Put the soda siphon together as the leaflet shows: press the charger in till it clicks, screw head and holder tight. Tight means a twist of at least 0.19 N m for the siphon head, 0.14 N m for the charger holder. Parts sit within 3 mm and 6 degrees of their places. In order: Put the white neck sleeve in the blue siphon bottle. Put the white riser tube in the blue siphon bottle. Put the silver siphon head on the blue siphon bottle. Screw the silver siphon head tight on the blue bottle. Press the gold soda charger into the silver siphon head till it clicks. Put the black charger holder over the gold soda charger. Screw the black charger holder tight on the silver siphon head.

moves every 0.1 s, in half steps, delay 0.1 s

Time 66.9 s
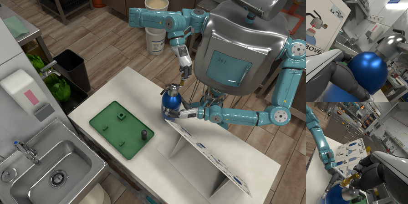C557 R534678402503599489529488405008t514536624i524559625m505560625e481661481 L526725395432512572573499569094t515509624i521400625m505401627e647713371

R500512500
hold
hold
R498502498
R498498498
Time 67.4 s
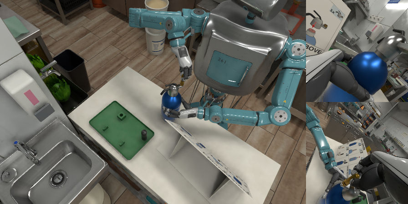C557 R534679402503599489529488405008t514536624i524559625m505560625e481661481 L526725395432512572573499569094t515510624i521400625m505401627e647713371

R500496500
R500494500
hold
hold
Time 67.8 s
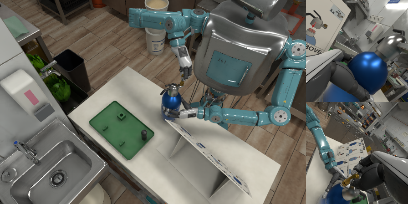C557 R534679402503599490529489405008t514536624i524559625m505560625e481661481 L526725395432512572573499569094t515510624i521400625m505401627e647713371

hold
Rt501509497i499495498m500496498
R500498500t501500500i500499500m500499500
Rt500499500i500501500m500501500
Rt500499500i500502500m500502500
Rt500499500i500502500m500502500
Rt500498500i500503500m500503500
Rt500490500i500509500m500509500
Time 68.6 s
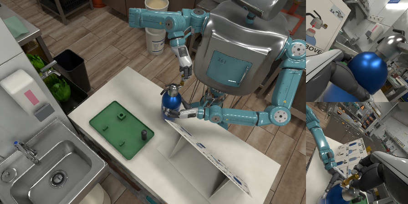C557 R534679402503599489529489405013t514533625i524561625m505562625e481661481 L526725395432512572573499569094t515510624i521400625m505401627e647713371

Rt500485500i500514500m501514500
Rt501486500
hold
hold
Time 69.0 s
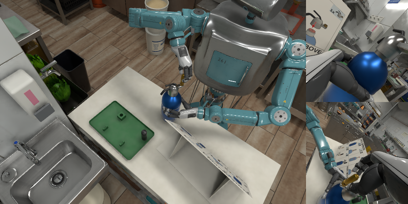C557 R534679402503599489529489405038t515521625i524573625m506574625e481661481 L526725395432512572573499569094t515510624i521400625m505401627e647713371

hold
hold
hold
R494482494498500500500
R483450485494500502500
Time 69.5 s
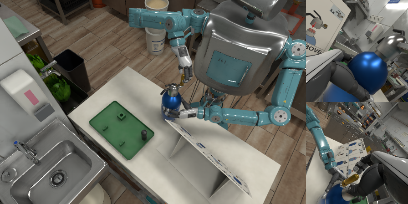C557 R534678402503599489529489405044t515517625i524576625m506577625e481661481 L526725395432512572573499569094t515510624i521400625m505401627e647713371

R464444468488500507500
R442470447482498511500
R427496433477498513500
R421506430473500515500
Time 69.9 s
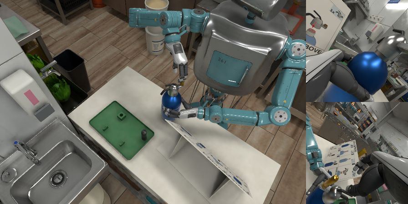C557 R525670393498598479531481407044t515517625i524576625m506577625e481660478 L526725395432512572573499569094t515510624i521400625m505401627e647713371

R421514432471500515500e498520510
R425530433471498515500e499524512
R431552437480498511500
R439570445502500502500
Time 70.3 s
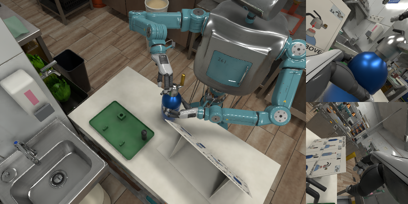C557 R508674378489591460535466412044t515517625i524576625m506577625e481665479 L526725395432512572572499569094t515510624i521400625m505401627e647713371

R450586452516500495500
R462596462520498493500
R471602471522498491500
R475604475522500491500
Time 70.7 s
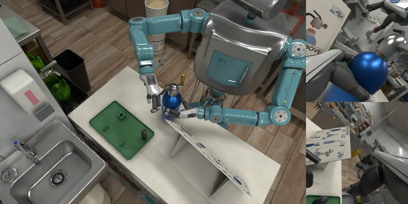C557 R498693368492595471535475410044t515517625i524576625m506577625e481671473 L526725395432512572573499569094t515510624i521400625m505401627e647713371

R475606475520500493500e510526461
R475606475520500493500
R475604475520498493500
R475604475520498493500
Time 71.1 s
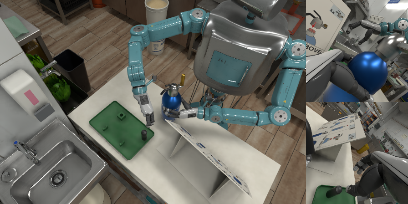C557 R493716364499599486534487407044t515517625i524576625m506577625e484677465 L526725395432512572573499569094t515510624i521400625m505401627e647713371

R481582481516500495500
R492540490
hold
hold
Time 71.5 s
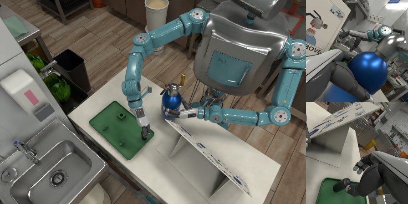C557 R490729361502600495534495406044t515517625i524576625m506577625e488683456 L526725395432512572573499569094t515510624i521400625m505401627e647713371

hold
R498532500
R498562500
R500566500
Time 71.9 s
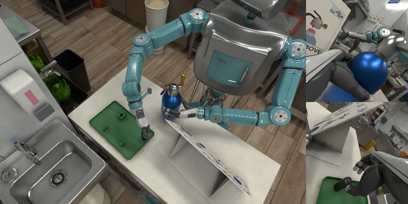C557 R490734361502600495534495406044t515517625i524576625m506577625e488684456 L526725395432512572573499569094t515510624i521400625m505401627e647713371

R500546498
R498524500
R500508500
Lt499462503m500518500
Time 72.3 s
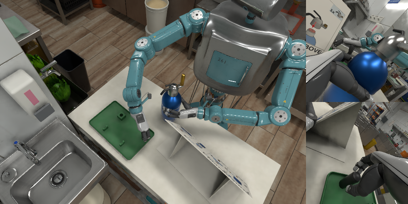C557 R490742361502600495534494406044t515517625i524576625m506577625e490689455 L526725395432512572573499569094t515510624i521400625m505401627e647713371

Rt500505500i500497500m500497500
Rt500510500i500492500m500492500
Rt500513500i500488500m500488500
Rt500513500i500488500m500488500
Rt500508500m500491500
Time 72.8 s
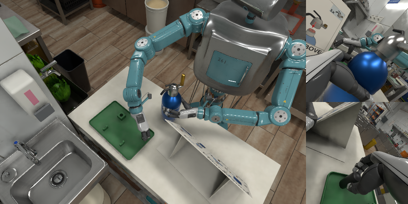C557 R490742361502600495534494406029t515525625i524569625m506570625e490689455 L526725395432512572573499569094t515510624i521400625m504401627e647713371

Rt500504498i499499499m500499499
Rt501511496i499498499m500498498
Rt501517494i498496498m500496497
Rt501515495i499494498m500494497
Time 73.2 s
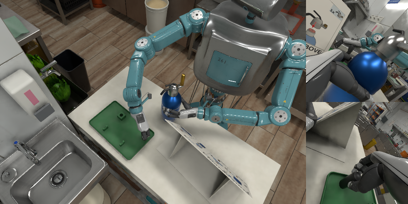C557 R490742361502600495534494406023t515528625i524565625m506566626e490689455 L526725395432512572573499569094t515510624i521400625m504401627e647713371

R500492500t501515496i499491498m500491497e496486498
R500482500e496484500
R498464500m499491497
R500456500
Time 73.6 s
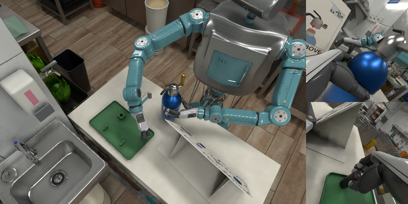C557 R490740361502600495534494406021t515529624i524565625m507566625e489687455 L526725395432512572573499569094t515510624i521400625m504401627e647713372

R500468500
hold
hold
hold
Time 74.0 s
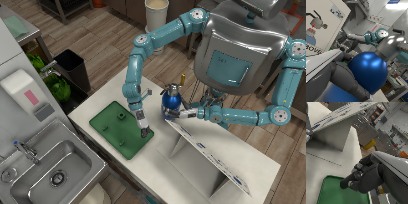C557 R490734361501600495534494406021t515529624i524564626m506566625e489684456 L526725395432512572573499569094t515510624i521400625m504401627e647713372

R506458506500492500500
R515414513500484500500
R517394515500480500500
R519396517502478500500
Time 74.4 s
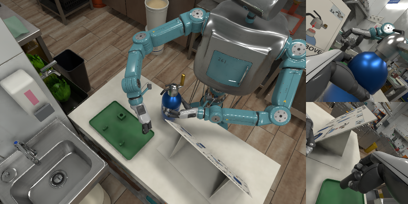C557 R492723363502600495541494409021t515529624i524564626m506566625e487681457 L526725395432512572573499569094t515509624i521400625m504401627e647713372

R519396515502478500500e496452494
R517396515502480498500
R517398515502480498500
R519398515500480500500 Lt497462503
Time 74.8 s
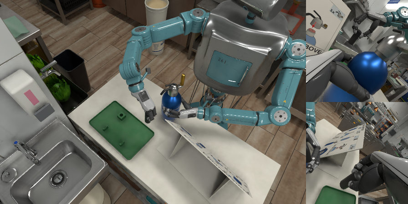C557 R496700366503600496554495416021t515529624i524564626m506566625e486672456 L526725395432512572573499569094t515510624i521400625m504401627e647713371

R519396515500480500500
R517396517502480500500
R523400521502478500500e515448481
R529404525500478500500e513450485
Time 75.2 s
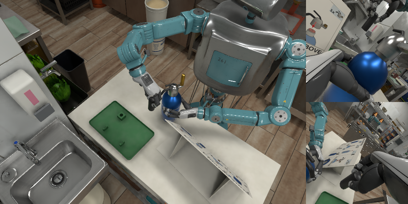C557 R500678370503600496567495426021t515529624i524564626m506566625e488662451 L526725395432512572573499569094t515510624i521400625m504401627e647713371

R542416536500478500500e508460494
R552430548502476500500e500468506
R565448559502476500500
R571468567500476498500
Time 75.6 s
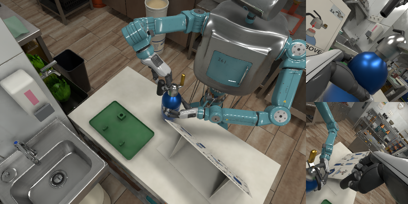C557 R510661379504600497579495438021t515529624i524564626m506566625e490653451 L526725395432512572573499569094t515509624i521400625m504401627e647713371

R575486569500478498500
R577496569502478498500
R579502570502480498500e487504527
R573502567502482498500
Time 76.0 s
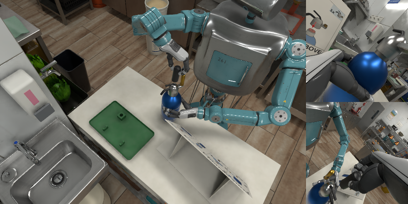C557 R526658393504600497588495452021t515529624i524564626m506566625e487654456 L526725395432512572573499569094t515509624i521400625m504401627e647713371

R546502542502488498500
R517502513
hold
hold
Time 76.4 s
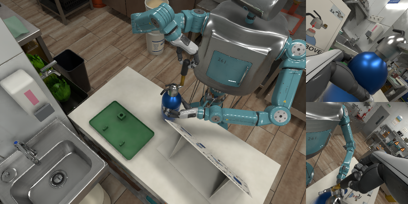C557 R534658401505600498591495458021t515529624i524564626m506566625e486654460 L526725395432512572573499569094t515510624i521400625m504401627e647713371

R498508502500500496500
R498516504500500492500
R498520504
R500526500500500496500
